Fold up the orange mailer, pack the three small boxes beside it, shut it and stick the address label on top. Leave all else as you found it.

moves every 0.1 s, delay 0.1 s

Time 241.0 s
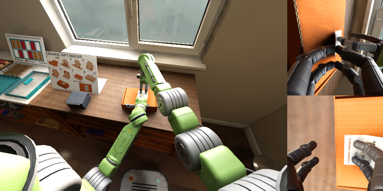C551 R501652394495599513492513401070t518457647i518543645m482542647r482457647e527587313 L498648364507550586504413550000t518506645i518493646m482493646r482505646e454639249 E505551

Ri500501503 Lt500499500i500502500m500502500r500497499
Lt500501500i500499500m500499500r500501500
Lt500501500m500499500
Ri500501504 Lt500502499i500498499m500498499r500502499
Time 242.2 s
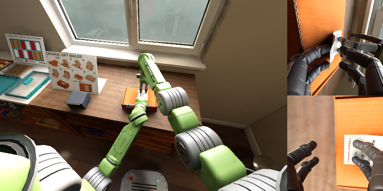C551 R501652394495599513492513401069t518457647i518543647m482543647r482457647e527586313 L498648364507550586504413550018t518516646i518483647m482479648r482516646e453639248 E505551

Ri500503502 L500499490i500501500m500500499
L500498488t500503500i500498500m500499498r500504500
Ri500500502 L500497484499500500500
Ri500499501 L498496484497500500500i500497500m500500499
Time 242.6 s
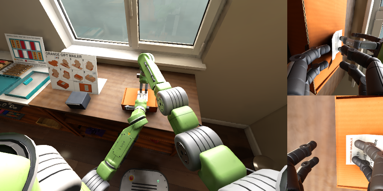C551 R500652394495599513492513401071t518457647i518544647m482543647r482457647e527586313 L498647359506550586503413550021t518519647i518481647m482478646r482519646e451639245 E505551

L491496486495501501500t500507500i500493500m500496500r500507500
L481496488493500501500t500512500i500488500m500490500r500512500
L469496489491500501500t500516500i500484500m500485501r500516500
L459496489489500501500t500513500i500486500m500487500r500513500
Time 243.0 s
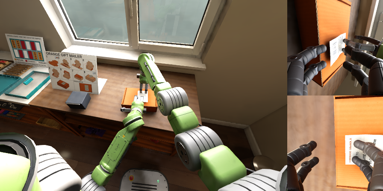C551 R500652394495599513492513401071t518457647i518544646m482543647r482457647e527586313 L490646353506558581504419558044t518531647i518471647m482470646r482530647e449637241 E505551

Ri500500502 L455497488488500501500m500492500
Ri500499502 L455497488488500501500r500504500
L460497489489499501500
L467497491491499501500
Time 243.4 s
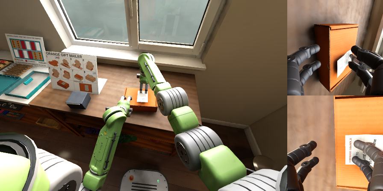C551 R501652394495599513492513401070t518457647i518544646m482543647r482457647e528586313 L471645347506571570505430571060t518538647i518462647m482462646r482537647e450634237 E505551

L481498496
L494499500498500501500
Ri500499502
L501501500
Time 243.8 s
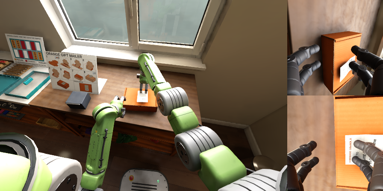C551 R501652394495599513492513401071t518457647i518544646m482543647r482457647e527586313 L466644346506574567506433574060t518538647i518462647m482462646r482538647e451633237 E505551

R501510500
R500501499503500498500
R500491497504501495500
R499488488505501496500
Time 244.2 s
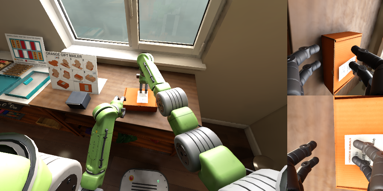C551 R501651393499599515492515401070t518457647i518543648m482543647r482457647e526587310 L466644345505574567506433574060t518538647i518462647m482462646r482538647e451633236 E505551

R498488477505500497500i500500499
R499495474504500498500
R500500479503500500500
R500506488
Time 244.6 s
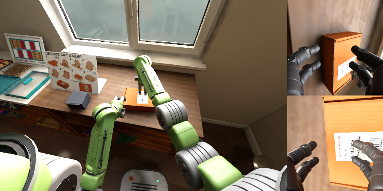C551 R500648385502598521492521403070t518457647i518543647m482543647r482457647e527596300 L466644345506574567506433574060t518538647i518462647m482462646r482538647e451633236 E505551

R500510496
R500511500
R501508499
R501496497497500500500
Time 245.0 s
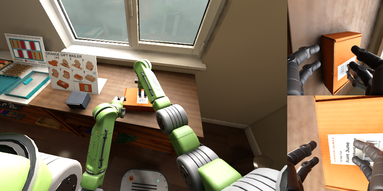C551 R500652383501598521492521402070t518457647i518543647m482543647r482457647e527597299 L466644345505574567506433574060t518538647i518462647m482462646r482538647e451633235 E505551

R501489493494500500500
R499490485490500501500
R499499476487500501500e500490504
R499504478489500501500e500498503 Le500499501
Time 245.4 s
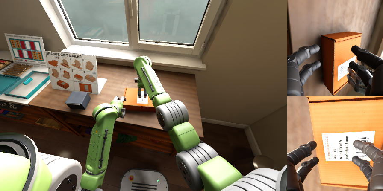C551 R499649377501600507492507401070t518457647i518543647m482543647r482457647e527592301 L466644345505574567506433574060t518538647i518462647m482462646r482538647e451633235 E505551

R500507485492500501500
R500509492
R501510497
R501511498
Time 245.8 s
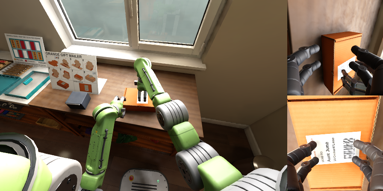C551 R499653373500600500492500400070t518457647i518543647m482543647r482457647e527594301 L466644345505574567506433574060t518538647i518462647m482462646r482538647e451633235 E505551

R501510499
R501509498
hold
hold
